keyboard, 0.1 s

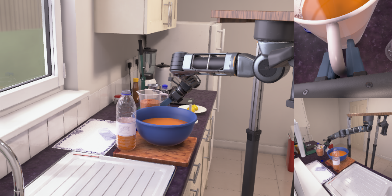R 101 533 1877, -72 68 13, 17 0 99, 16. Camera 1565, 0 25 97, 100 -2 0

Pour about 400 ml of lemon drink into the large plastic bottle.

> a1 r3 x16
